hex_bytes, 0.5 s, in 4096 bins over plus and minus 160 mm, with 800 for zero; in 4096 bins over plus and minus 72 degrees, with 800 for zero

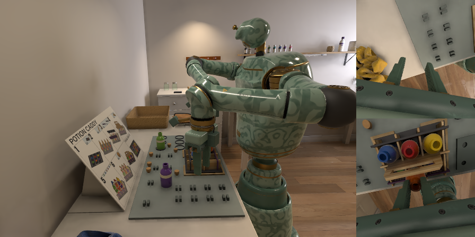R 127 338 855, 1 100 0, -1 0 100, 22. L 62 313 523, 0 100 0, 57 0 82, 42. Base. Camera 496, -1 30 95, 100 3 0

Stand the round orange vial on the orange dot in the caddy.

8097FE9F6800800800FFF8008008008008008009E9800800800
